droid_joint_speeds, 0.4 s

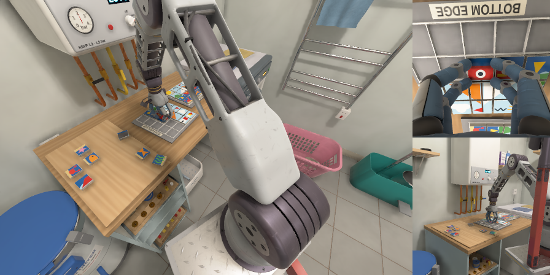R joints -2 45 90 0 45 -24, 918 21 834, 0 0 -100, 90 44 0, 29, tips 18 -22 146, 18 23 146, -18 23 146, -18 -25 146. Torso joints 376. Base. Camera 291 148 1345, 56 -35 -75, -53 -85 0

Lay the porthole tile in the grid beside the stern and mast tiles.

[0.00, -0.02, 0.00, 0.00, 0.02, 0.00, 0.68, 0.000, -0.011, 0.001, 0.000, 0.015, 0.000, 0.000, 0.011, 0.001, 0.000, -0.011, 0.001, 0.000, 0.000, 0.000, 0.000]
